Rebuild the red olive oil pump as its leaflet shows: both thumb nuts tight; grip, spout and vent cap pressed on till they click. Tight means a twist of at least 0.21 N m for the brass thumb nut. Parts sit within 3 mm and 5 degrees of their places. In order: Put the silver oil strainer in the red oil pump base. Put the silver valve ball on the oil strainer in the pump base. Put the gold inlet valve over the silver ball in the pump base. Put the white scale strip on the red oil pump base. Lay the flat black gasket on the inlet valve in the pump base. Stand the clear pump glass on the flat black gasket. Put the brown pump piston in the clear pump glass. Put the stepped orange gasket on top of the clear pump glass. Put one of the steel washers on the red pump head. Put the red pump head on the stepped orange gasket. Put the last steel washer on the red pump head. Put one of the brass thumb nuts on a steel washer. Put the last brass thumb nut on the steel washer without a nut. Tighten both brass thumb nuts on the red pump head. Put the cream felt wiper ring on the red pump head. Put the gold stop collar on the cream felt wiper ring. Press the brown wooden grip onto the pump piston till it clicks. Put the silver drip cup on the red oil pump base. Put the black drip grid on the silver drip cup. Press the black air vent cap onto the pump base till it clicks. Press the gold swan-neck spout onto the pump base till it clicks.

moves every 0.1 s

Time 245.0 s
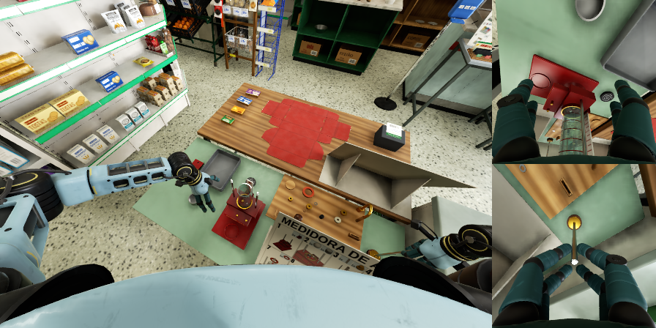C557 R638652258504600493589500546006t518490632i519511632m481510631r481490631e623543209 L465659315525597499503500600112t519566631i519434631m481434631r481566631e394574275

Rt500501500i500499500m500495500r500506500
Rt500502499i500498499r500503499
Rt500505498i500492497m500495498r500505498
Rt500508496i500487494m500491495r500509495
R499498499
R499493499t500508497
R499488499i500488495
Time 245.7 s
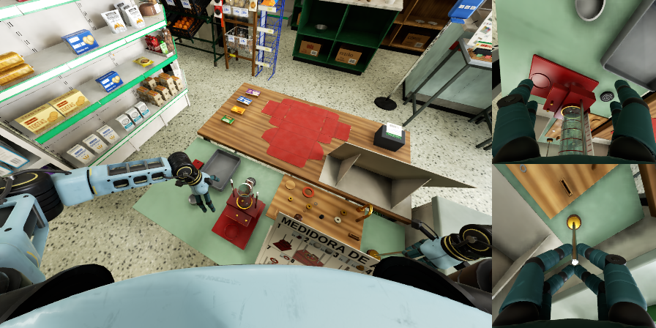C557 R638651258504600493589500546003t518491631i519510631m481506630r481494630e623543208 L465659315525597499503500600112t519566631i519434631m481434631r481566631e394574275

R499489499r500508496
hold
R499497499
hold
hold
